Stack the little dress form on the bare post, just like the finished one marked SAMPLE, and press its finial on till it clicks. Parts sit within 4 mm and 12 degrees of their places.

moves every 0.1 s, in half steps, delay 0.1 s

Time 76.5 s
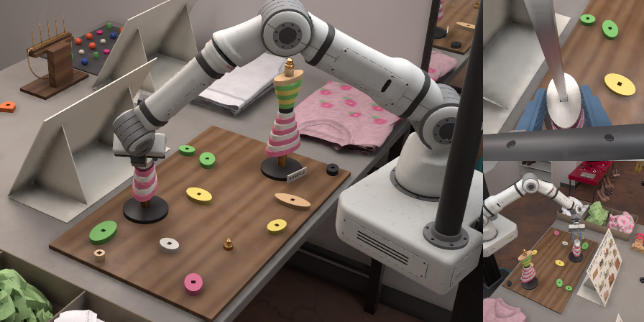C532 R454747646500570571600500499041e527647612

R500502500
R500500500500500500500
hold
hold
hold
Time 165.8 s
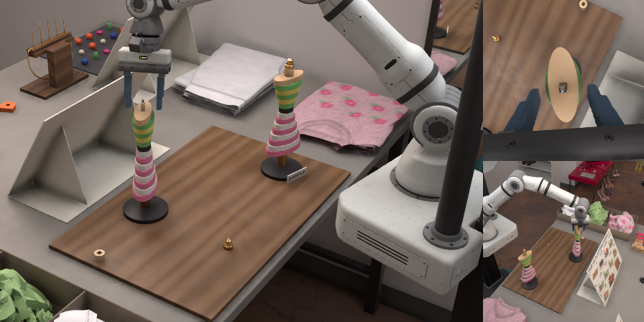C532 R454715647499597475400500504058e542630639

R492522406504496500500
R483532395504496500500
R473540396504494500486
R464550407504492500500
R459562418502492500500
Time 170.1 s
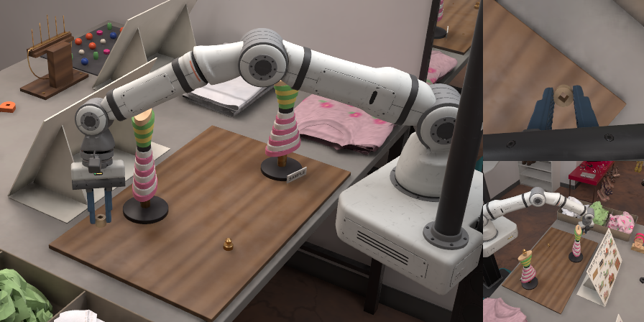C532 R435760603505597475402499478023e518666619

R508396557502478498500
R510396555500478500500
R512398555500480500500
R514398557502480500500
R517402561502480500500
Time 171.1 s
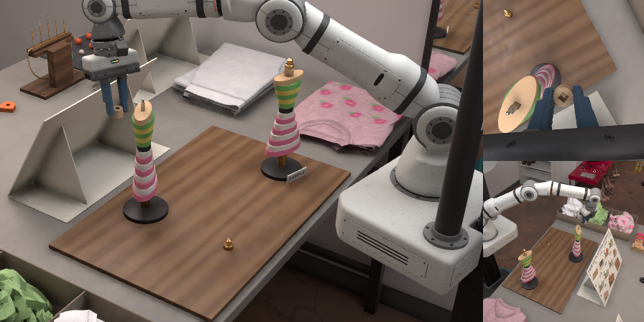C532 R443709634513597479417500444023e527648633

R529468549500488498500
R521484530500492498500
R511494513
hold
hold
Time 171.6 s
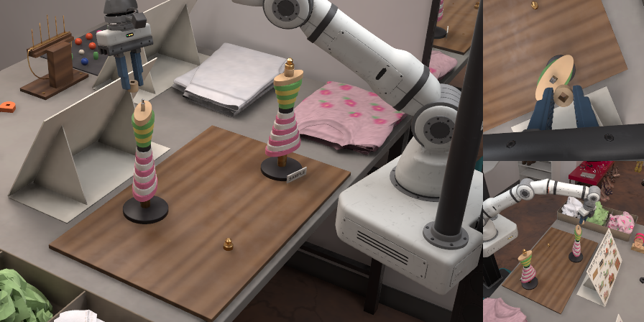C532 R449701645517597480423500436023e531643638

hold
R508504499
R518506498
R522508500
R522508500
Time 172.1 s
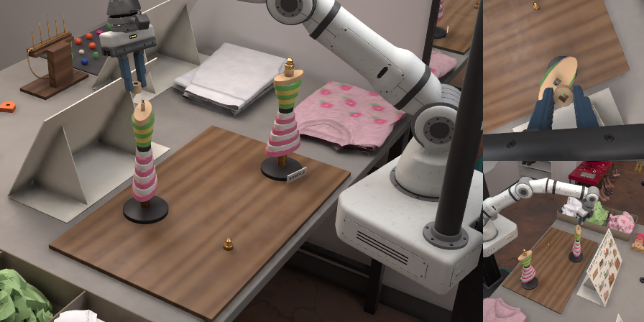C532 R452702644516597480423500436023e533640637

R518512500
R512514499
R506516499
R502518500
R500518500
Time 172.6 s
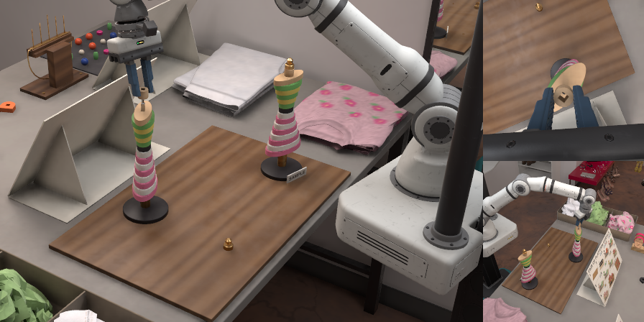C532 R454706644517597480423500436023e536637637

R500520500
R500524500
R500526500
R500520500
R500514500
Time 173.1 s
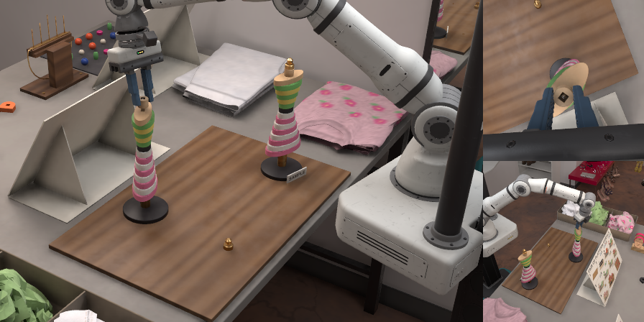C532 R454711644517597480423500436023e535638637

hold
R500504500500500500521
hold
hold
hold
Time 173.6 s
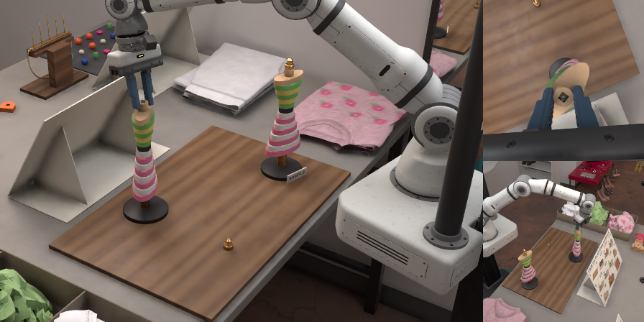C532 R454713644517597480423500436028e535638637

hold
hold
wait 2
R502484500
R506468497
R524460483
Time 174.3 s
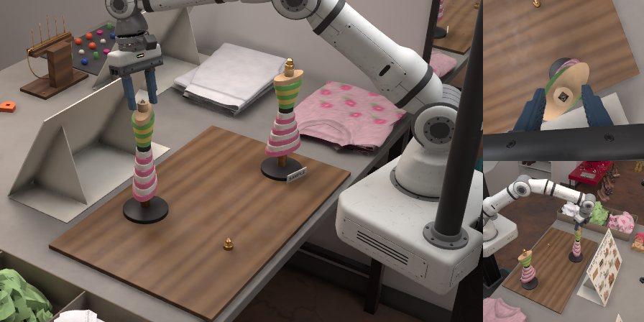C532 R454712644517597480423500436044e535638637

R545468467500502500500
R561504453500504500500
R571546448500504500500
R571578450498506500500
R567586454498508500500
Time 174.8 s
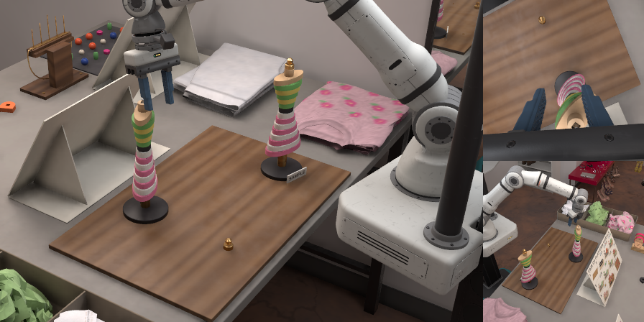C532 R466711636516597480422500438044e545626633

R564590459500510500500
R560592461500510500500
R560594463500510500500
R560596463500510500500
R560594463500508500500
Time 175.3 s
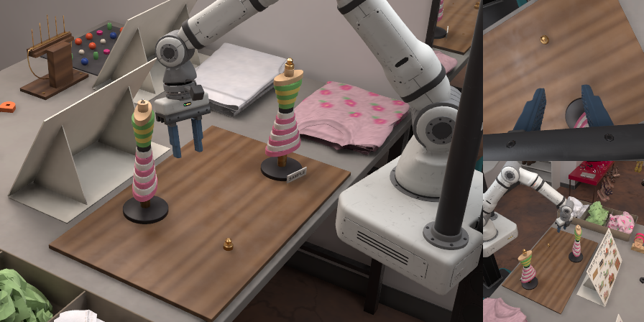C532 R482734626514597478417500445044e549622629

R560594463500508500500
R560594463500510500500
R560592463500510500500
R553586468500508500500
R543576473500506500500
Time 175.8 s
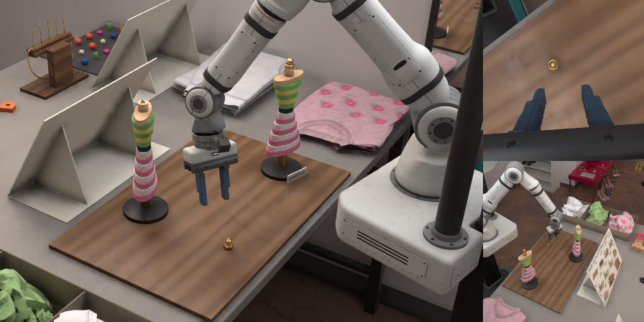C532 R498758616512597478412500452044e545625626

R526556483500504500500
R513536493
R504518498
hold
hold
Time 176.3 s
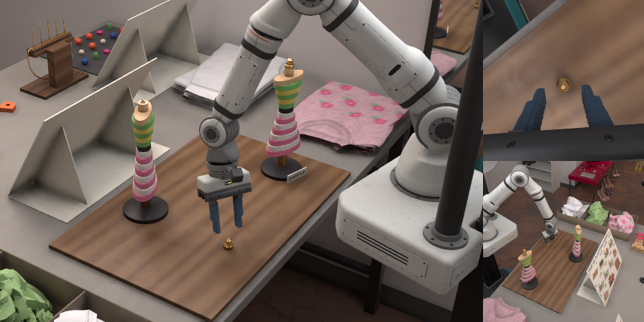C532 R505771612512597477411500454044e539631624

hold
R504512498
R505528493
R505544493
R502548496
R502538498
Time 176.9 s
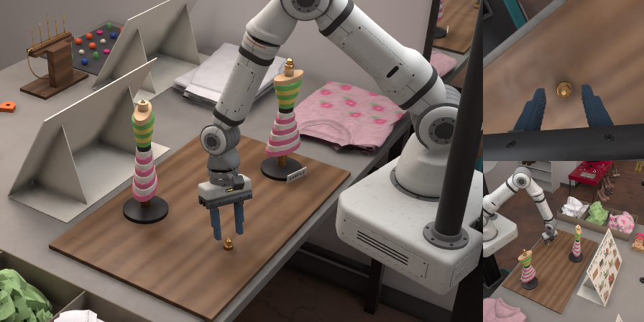C532 R505777611512597477411500454044e536634624

R500522498500502500460
R500510500500502500460
R502506500500500500460
hold
R500500500
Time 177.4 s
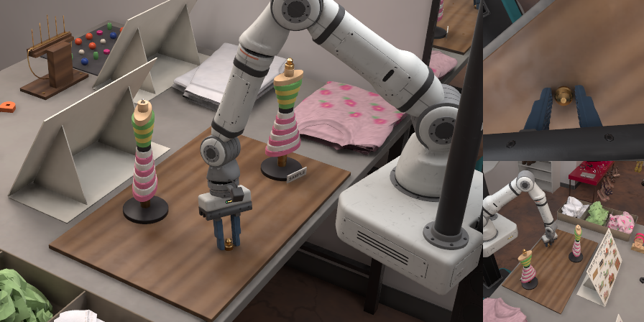C532 R506783611512597477411500455023e533638624

hold
hold
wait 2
R500484500
R498466502
R491436509
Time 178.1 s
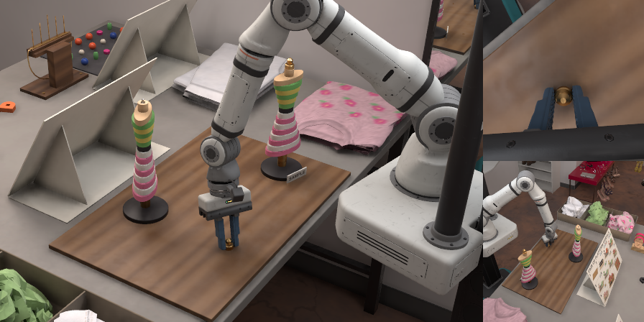C532 R505782611512597477411500455022e533638623

R480414516500498500500
R467402528
R460402535500496500500
R454402539
R452402539500496500500
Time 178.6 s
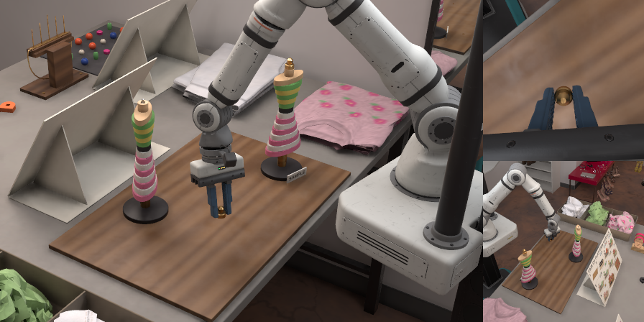C532 R499761616512597477412500453022e544626626

R450404540
R450406538500496500500
R450406538
R450404538500496500500
R450404538
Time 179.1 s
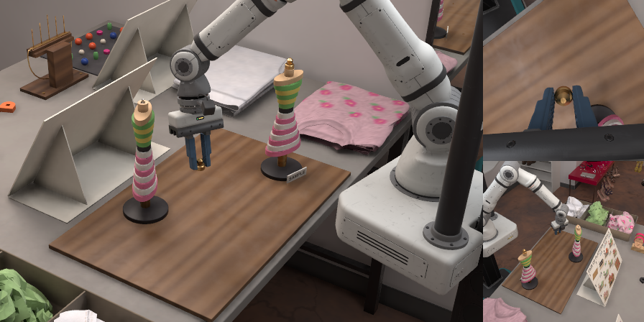C532 R486736626512597478413500451022e551620630

R448406540500496500500
R446408540
R442412541500496498500
R437418545
R433428550500498500500
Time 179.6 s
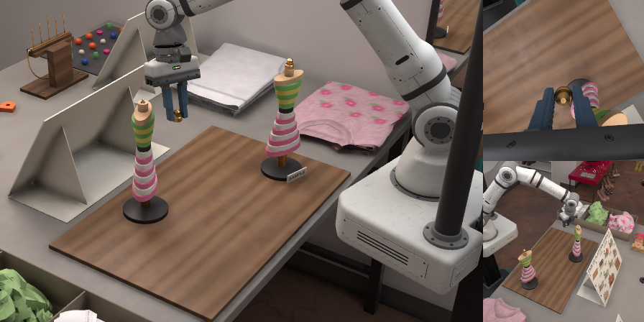C532 R473712636513597478414500448022e550621633

R431450550
R435474547
R449496534
R466504522
R485504510
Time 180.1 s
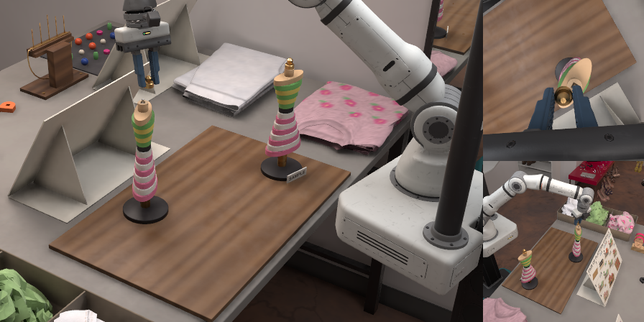C532 R456701648514597478415500447022e539633639

hold
hold
hold
R501502492
R500504484
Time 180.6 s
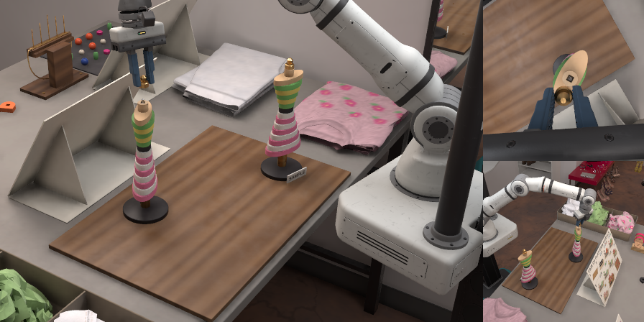C532 R454702649513597478415500447022e537636640

R500508478
R500510480
R500512486
R501514490
R501516494
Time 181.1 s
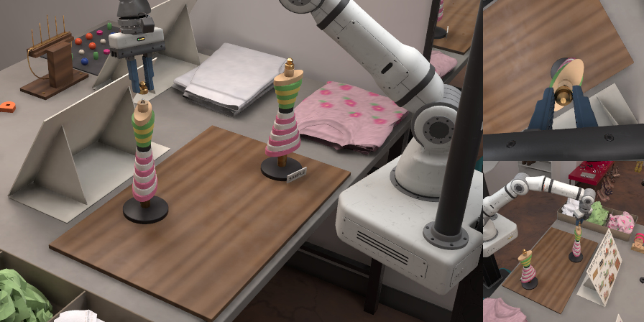C532 R454704645513597478415500447022e537635638

R500514498
R500512500
R500508500
hold
hold
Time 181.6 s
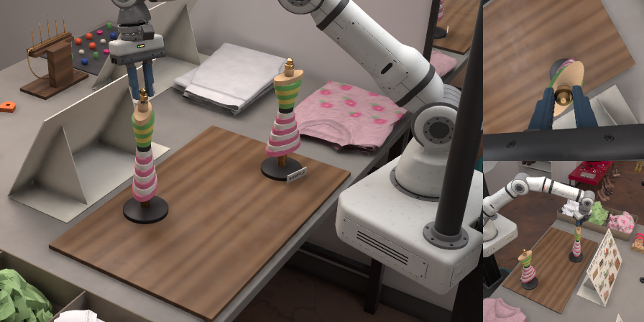C532 R454707644514597478415500448022e537635638

hold
R500504500
R500508500
R502512500
R500512500
R500512500
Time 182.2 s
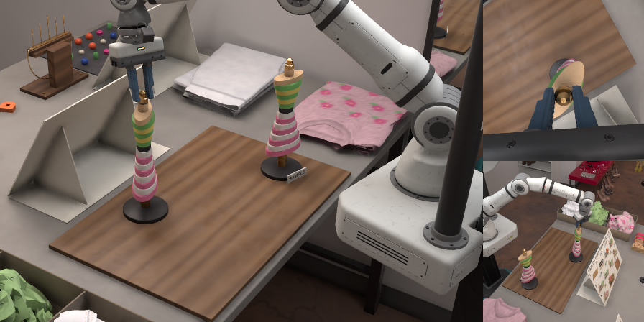C532 R454709644513597478415500447022e537636638

R500516500
hold
hold
hold
R500504500
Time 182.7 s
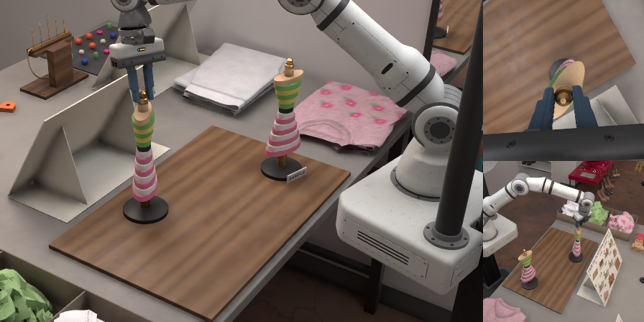C532 R454709644513597478415499448021e537636638

R500496500
R500494500
hold
hold
hold
